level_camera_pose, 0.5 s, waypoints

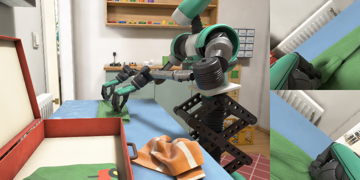R -175 275 1285, -17 99 -2, -98 -17 -13, 0, tips 15 44 124, 22 51 126, 5 50 127, -13 47 122, -28 49 109. L -77 262 992, -17 98 -2, 98 18 13, 0, tips 16 -42 125, 22 -54 127, 4 -51 125, -12 -47 122, -28 -49 109. Base. Camera 304, 0 17 99, 100 -1 0
R456569571483599498402483487000t500500500i500500500m500500500r500500500l500500500 L481566498483598498598518513000t500500500i500500500m500500500r500500500l500500500 B500500500

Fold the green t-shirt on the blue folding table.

R457569571490600499401490487018t501483501i500517500m499517500r499522501l499522501 L482566498490599499599511514017t499515499i499486500m500485500r499479501l499479501
